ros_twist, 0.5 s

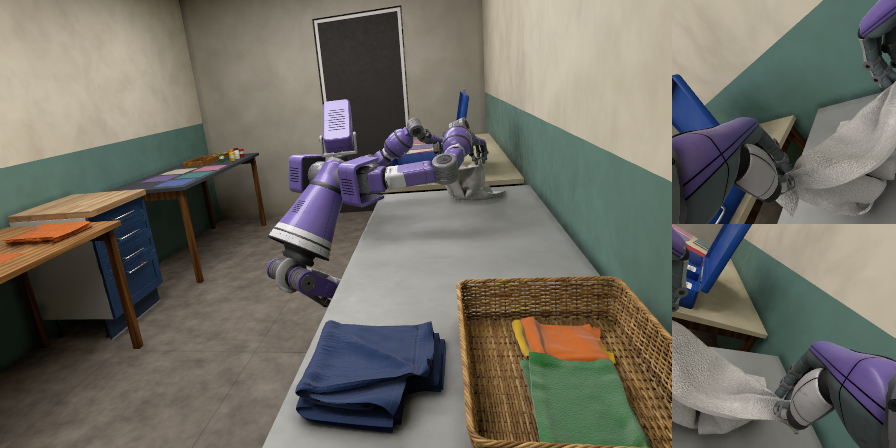R 667 -305 197, 20 2 -98, 98 1 20, 4, tips 15 40 123, 20 60 126, 5 59 125, -13 52 122. L 667 -102 199, 20 0 -98, -97 14 -20, 1, tips 17 -42 123, 21 -60 126, 4 -57 124, -13 -53 121. Base. Camera -1120 -1620 608, 57 77 -28, 78 -61 -12

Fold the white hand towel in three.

right_twist: {linear: {x: 0.002, y: 0.020, z: 0.042}, angular: {x: 0.01, y: -0.05, z: 0.00}}
right_gripper: {position: 0.000}
right_thumb: {thumb_x: 0.000, thumb_y: 0.000, thumb_z: 0.000}
right_index: {index_x: 0.000, index_y: 0.000, index_z: 0.000}
right_middle: {middle_x: 0.000, middle_y: 0.000, middle_z: 0.000}
right_ring: {ring_x: 0.000, ring_y: 0.000, ring_z: 0.000}
left_twist: {linear: {x: 0.002, y: 0.023, z: 0.041}, angular: {x: -0.01, y: -0.04, z: 0.02}}
left_gripper: {position: 0.000}
left_thumb: {thumb_x: 0.000, thumb_y: 0.000, thumb_z: 0.000}
left_index: {index_x: 0.000, index_y: 0.000, index_z: 0.000}
left_middle: {middle_x: 0.000, middle_y: 0.000, middle_z: 0.000}
left_ring: {ring_x: 0.000, ring_y: 0.000, ring_z: 0.000}
cmd_vel: {linear: {x: 0.000, y: 0.000}, angular: {z: 0.000}}
